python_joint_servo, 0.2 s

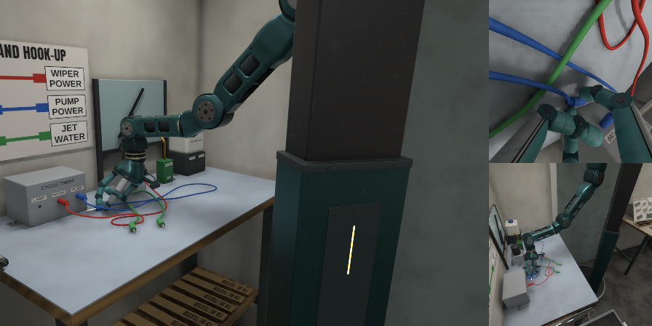R joints -49 35 48 0 -83 -67, 351 446 10, -29 58 -76, -34 68 64, 32, tips 0 30 106, 19 11 152, -19 11 153. Torso joints 726. Base. Camera -666 398 391, 91 -33 -24, -33 -94 5
arm.servo_j([-0.857, 0.604, 0.841, 0.002, -1.443, -1.175])
arm.gripper.move(0.032)
arm.move_thumb(0.000, 0.030, 0.106)
arm.move_index(0.019, 0.011, 0.152)
arm.move_middle(-0.019, 0.011, 0.153)
torso.move(0.726)
base.move(0.000, 0.000, 0.000)

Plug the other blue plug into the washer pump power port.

arm.servo_j([-0.858, 0.603, 0.842, 0.001, -1.445, -1.174])
arm.gripper.move(0.018)
arm.move_thumb(0.000, 0.029, 0.106)
arm.move_index(0.006, 0.004, 0.148)
arm.move_middle(-0.006, 0.003, 0.148)
